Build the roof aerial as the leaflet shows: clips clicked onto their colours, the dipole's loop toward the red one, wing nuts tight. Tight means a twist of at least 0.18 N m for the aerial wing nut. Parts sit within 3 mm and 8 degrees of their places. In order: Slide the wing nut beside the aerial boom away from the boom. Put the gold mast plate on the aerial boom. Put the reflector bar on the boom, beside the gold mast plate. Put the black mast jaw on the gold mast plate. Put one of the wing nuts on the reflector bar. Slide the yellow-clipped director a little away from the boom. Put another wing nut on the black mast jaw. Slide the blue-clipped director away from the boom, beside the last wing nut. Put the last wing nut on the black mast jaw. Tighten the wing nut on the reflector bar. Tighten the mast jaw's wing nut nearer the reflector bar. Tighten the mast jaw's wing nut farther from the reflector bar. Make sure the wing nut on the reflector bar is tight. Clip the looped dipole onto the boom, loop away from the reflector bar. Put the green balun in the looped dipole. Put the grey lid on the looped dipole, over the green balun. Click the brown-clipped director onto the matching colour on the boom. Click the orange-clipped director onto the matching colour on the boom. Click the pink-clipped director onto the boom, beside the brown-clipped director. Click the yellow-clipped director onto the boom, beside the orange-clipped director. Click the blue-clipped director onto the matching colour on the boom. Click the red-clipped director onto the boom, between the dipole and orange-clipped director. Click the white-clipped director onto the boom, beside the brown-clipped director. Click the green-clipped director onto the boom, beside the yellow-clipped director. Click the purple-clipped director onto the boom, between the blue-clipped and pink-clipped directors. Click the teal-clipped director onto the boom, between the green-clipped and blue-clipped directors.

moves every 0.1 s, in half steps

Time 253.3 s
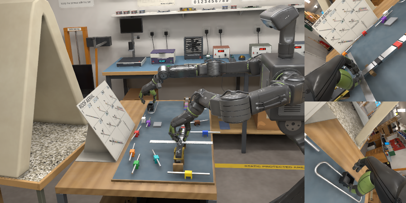C518 R488654721504595530401499515046t515517624i524578625m507578626r490540566l479539559e586604697 L524651574500600501596500473019t515471625i524437625m506437625r490460565l479461559e563589492

R503496497 Lt500499500i500501500m500501500
Lt501496499r500500501
L501498498502506501500t501493498m500502499
L498498499502520501500t501489498i499504499m500504499r500500499l501500499
L498498499500534500500t500496499i500502499m500502499l501500500
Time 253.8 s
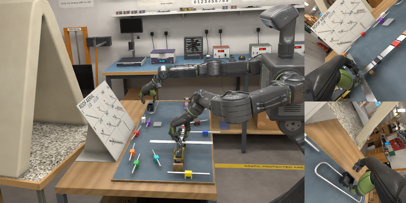C518 R488654721504595530401499515046t515517624i524578625m507578626r490540566l479539559e586604697 L523651574500600501594501466012t515466624i524439625m506439625r490460566l479461559e564590490

L500496500500538500500t501488496i499506498m499506497r500500498l500500499
L500498500500542500500r500500497l500500497
L500498500500548500500t501488496i499506499m500505499e511486488
L499496502500554500500t500488496i499507498m500502500r500500497
L500498503500556500500t498487495i499509497m500502499r500500497l501499498
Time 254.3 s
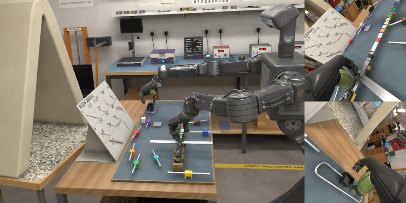C518 R488653720504595531401499515046t515517624i524578625m507578626r490540566l479539559e586603697 L523651574500600500572500430007t519464623i523439625m506445623r490460562l479461556e567587486

L502498501500558500500t496487495m500502499l501499498
L503498503500558500500t493490497i500507498m500500501r500500497l501499498
L505498504502552501500t491492497m500499501l500500498
L503498500500492500500t494491497m500498501r500499497l500500498
Lt494490497l500500498
